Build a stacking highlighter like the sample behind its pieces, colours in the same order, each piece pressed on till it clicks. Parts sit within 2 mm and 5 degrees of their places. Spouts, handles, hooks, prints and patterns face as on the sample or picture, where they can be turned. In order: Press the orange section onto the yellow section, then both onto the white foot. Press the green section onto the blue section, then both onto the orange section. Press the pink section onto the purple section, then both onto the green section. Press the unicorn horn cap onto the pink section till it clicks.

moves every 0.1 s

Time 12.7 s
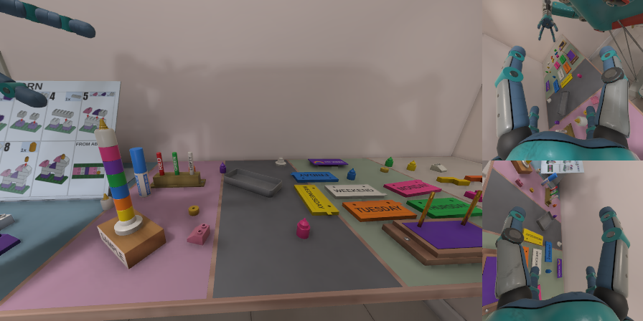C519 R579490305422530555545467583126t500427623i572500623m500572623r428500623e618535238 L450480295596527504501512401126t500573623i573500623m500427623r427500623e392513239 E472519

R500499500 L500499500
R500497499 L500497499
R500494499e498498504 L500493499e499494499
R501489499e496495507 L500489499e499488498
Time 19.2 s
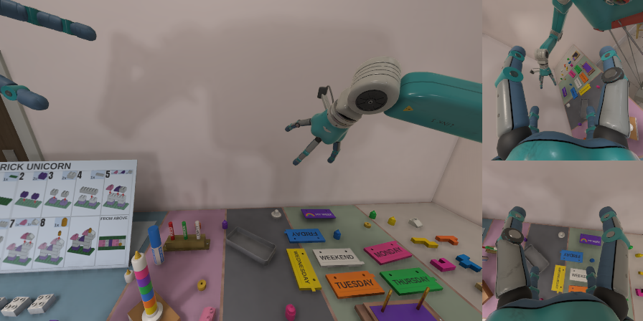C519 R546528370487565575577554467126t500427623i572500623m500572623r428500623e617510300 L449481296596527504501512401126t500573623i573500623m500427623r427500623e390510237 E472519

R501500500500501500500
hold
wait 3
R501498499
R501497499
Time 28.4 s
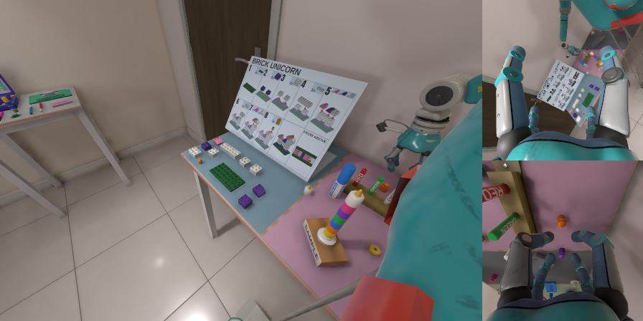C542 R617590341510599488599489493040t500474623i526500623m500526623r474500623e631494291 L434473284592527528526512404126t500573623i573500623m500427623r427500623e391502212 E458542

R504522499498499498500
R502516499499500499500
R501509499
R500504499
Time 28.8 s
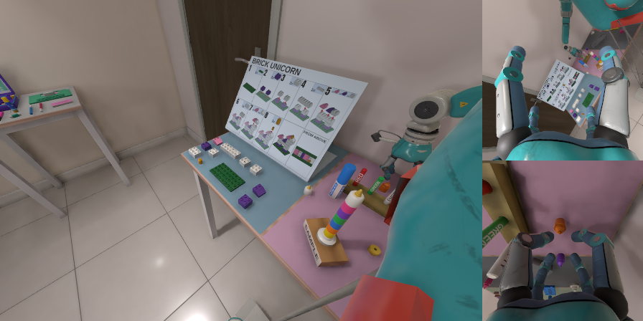C542 R617596341511598486599488493040t500474623i526500623m500526623r474500623e628500293 L434473284592527528526512404126t500573623i573500623m500427623r427500623e391502212 E458542

hold
hold
hold
hold
hold
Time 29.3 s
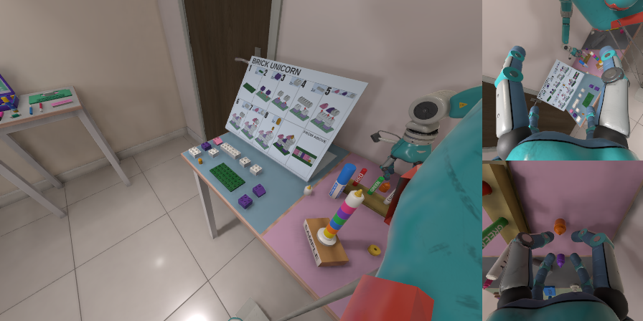C542 R617597341511598487599488493040t500474623i526500623m500526623r474500623e628500293 L434473284592527528526512404126t500573623i573500623m500427623r427500623e391502212 E458542

R500499501
hold
hold
hold
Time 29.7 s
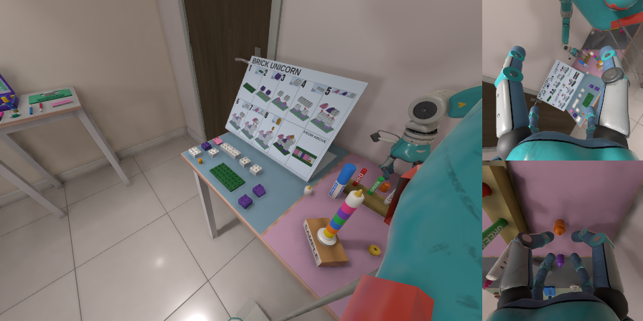C542 R617597341511598487599488493040t500474623i526500623m500526623r474500623e628500293 L434473284592527528526512404126t500573623i573500623m500427623r427500623e391502212 E458542

R497506500
R495515501
R495520501500499500500
R497521501
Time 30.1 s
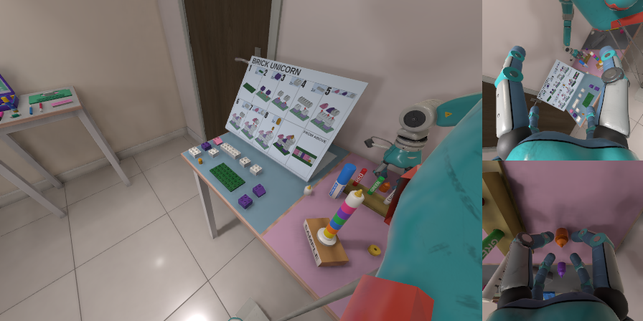C542 R615604341511598486599488494040t500474623i526500623m500527623r473500623e625505294 L434473284592527528526512404126t500573623i573500623m500427623r427500623e391502212 E458542

R499517500
R500511499
R500506500
hold
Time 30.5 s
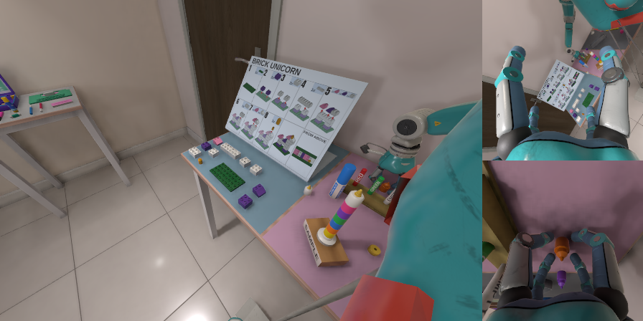C542 R615609342511598487599488494040t500474623i527500623m500527623r473500623e622509295 L434473284592527528526512404126t500573623i573500623m500427623r427500623e391502212 E458542

hold
hold
Rt500506500i495500500m500495500r505500500
R501499500
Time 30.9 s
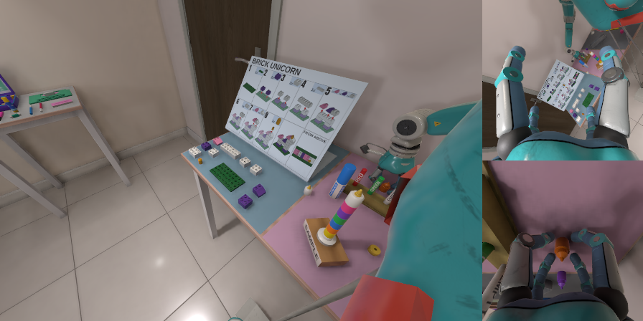C542 R615609342511598487599488494036t500476623i525500623m500525623r475500623e622509295 L434473284592527528526512404126t500573623i573500623m500427623r427500623e391502212 E458542

Rt500506500i495500500m500495500r505500500
Rt500506500i495500500m500495500r505500500
Rt500506500i495500500m500495500r505500500
Rt500506500i495500500m500495500r505500500
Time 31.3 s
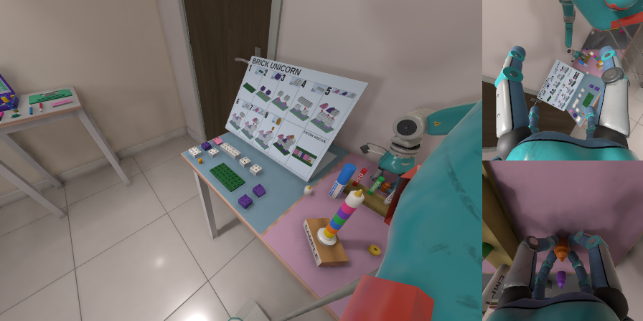C542 R615609342511598487599488494023t500483624i519500623m500519623r481500623e622509295 L434473284592527528526512404126t500573623i573500623m500427623r427500623e391502212 E458542

Rt500506500i495500500m500495500r505500500
Rt500501500i495500500m500497500r506500500
Rt500500499i494500499m500499499r501500499
Rt500502499i498500500m500497499r503500499
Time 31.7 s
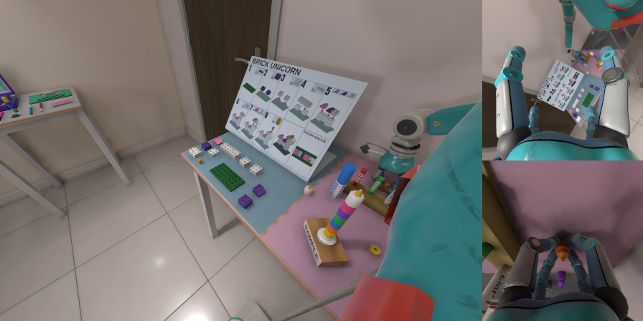C542 R615608342511598487599488494021t500484624i516500624m500519624r482500624e622509295 L434473284592527528526512404126t500573623i573500623m500427623r427500623e391502212 E458542

Rt500513494i487500493m500484492r515500492
Rt500521489i476500485m500473485r527500484
Ri475500484m500473484r527500484
hold
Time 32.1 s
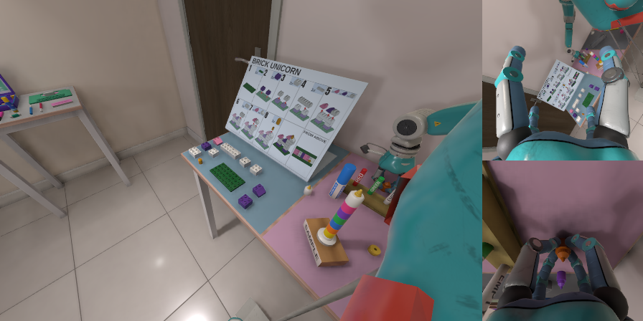C542 R615609342511598487599488494017t500487623i514500623m500517623r484500623e622509295 L434473284592527528526512404126t500573623i573500623m500427623r427500623e391502212 E458542

Rr525500485
hold
R500494499
R499484499501501499500
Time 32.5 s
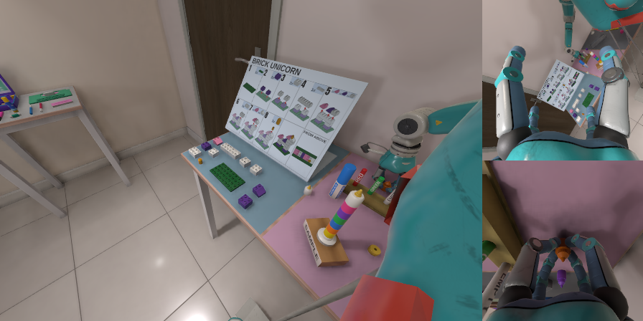C542 R615607342511598487599488494017t500487623i514500623m500517623r484500623e623508295 L434473284592527528526512404126t500573623i573500623m500427623r427500623e391502212 E458542

R498473500504502497500
R494464502507504495500
R490457503509507494500
R488453504510510494500e514473494
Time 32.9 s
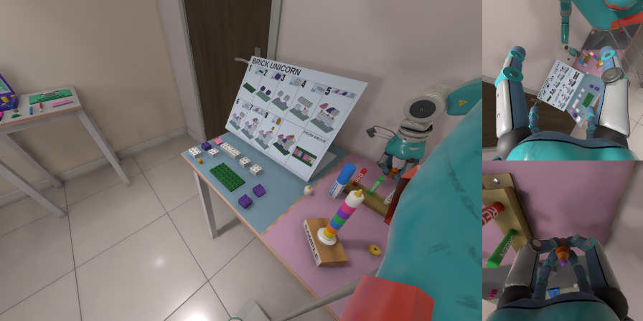C542 R612591343519598497597481484017t500487623i514500623m500517623r484500623e629497293 L434473284592527528526512404126t500573623i573500623m500427623r427500623e391502212 E458542

R489454505510511494500t500519488i475500483m500473483r526500483e511478493
R490456505511510493500t500521486i472500480m500470480r529500480e508482494
R491459505513510493500t500523485i470500478m500467477r532500478
R491462505513510494500t500521487i473500481m500470480r529500481
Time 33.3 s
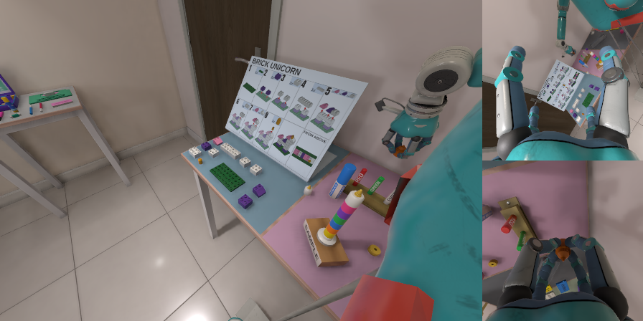C542 R608572346529595511591477465016t500487623i514500622m500517623r484500623e633489290 L434473284592527528526512404126t500573623i573500623m500427623r427500623e391502212 E458542

R492462506513510494500t500519489i474500483m500471482r528500483
R493464506514509494500t500517490i477500485m500474484r525500485
R494464506514509494500
R495463507514509495500
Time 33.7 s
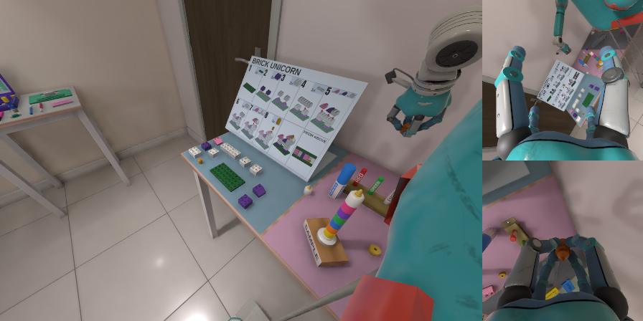C542 R605556349540588526583478448017t500487623i514500623m500517623r484500623e634485289 L434473284592527528526512404126t500573623i573500623m500427623r427500623e391502212 E458542

R496463507514509496500
R496463507515509496500
R497461509515508496500
R498459510515508496500
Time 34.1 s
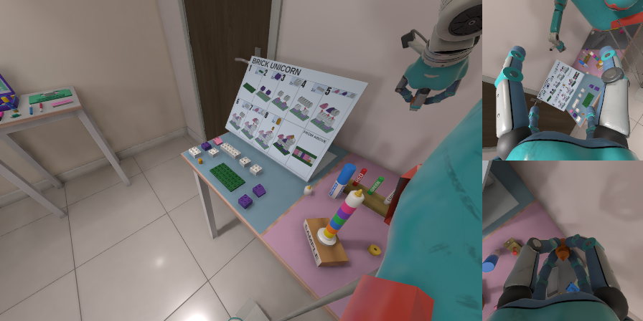C542 R604539353549578539574487434017t500487623i514500623m500517623r484500623e635483290 L434473284592527528526512404126t500573623i573500623m500427623r427500623e391502212 E458542

R500459510514507497500
R502460511514506497500
R504464511512505498500
R504469510509504499500
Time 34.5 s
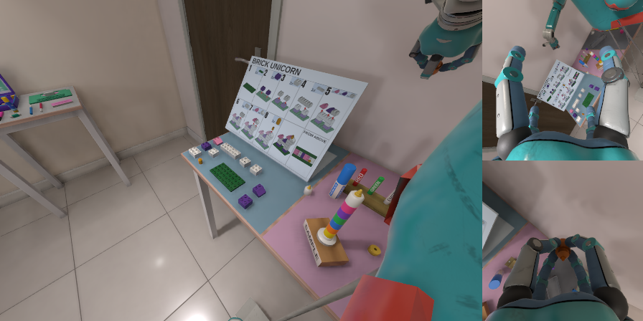C542 R605522359555568549567499426017t500487623i514500623m500517623r484500623e635481291 L434473284592527528526512404126t500573623i573500623m500427623r427500623e391502212 E458542

R504477508506503499500
R505484506504502499500
R504490504
R502496501501500500500
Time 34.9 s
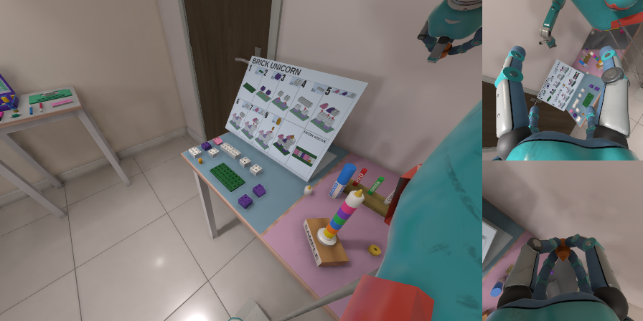C542 R606516361557565551565502424017t500487623i514500623m500517623r484500623e634480291 L434473284592527528526512404126t500573623i573500623m500427623r427500623e391502212 E458542

R501499500
hold
hold
B498500500
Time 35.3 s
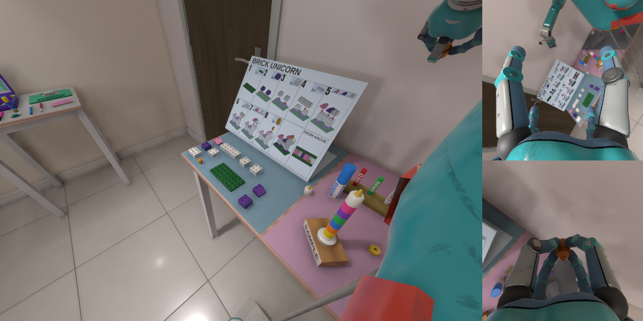C542 R606516361557565551566502425017t500487623i514500623m500517623r484500623e635480291 L434473284592527528526512404126t500573623i573500623m500427623r427500623e391502212 E458542

B493500500
B486500500
B478500500
B471500500
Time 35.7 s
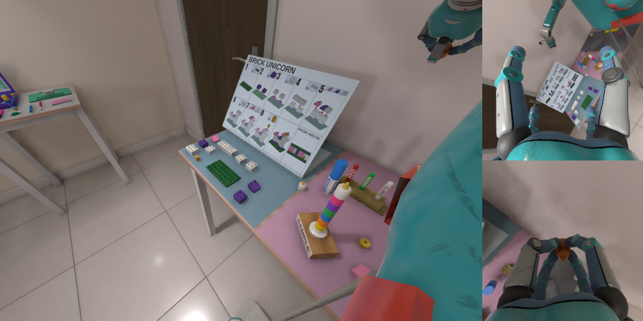C542 R606516361557565551566502425017t500487623i514500623m500517623r484500623e634480292 L434473284592527528526512404126t500573623i573500623m500427623r427500623e390502213 E458542

B464500500
B458500500
B452500500
B446500500
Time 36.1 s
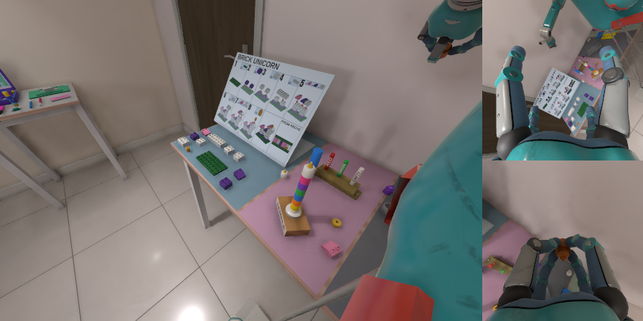C542 R606516361557565551566502425017t500487623i514500623m500517623r484500623e633480293 L434473284592527528526512404126t500573623i573500623m500427623r427500623e390502214 E458542

B441500501
B437500501
B435500501
B431500501
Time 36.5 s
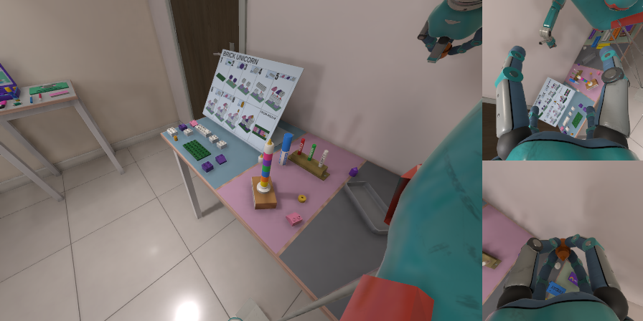C542 R606516361557565551566502425017t500487623i514500623m500517623r484500623e632480294 L434473284592527528526512404126t500573623i573500623m500427623r427500623e389502215 E458542

B429500501
B429500501
Ri477501485m499474484r525501484 B429500501
Ri477501485m499474484r525501484 B431500501
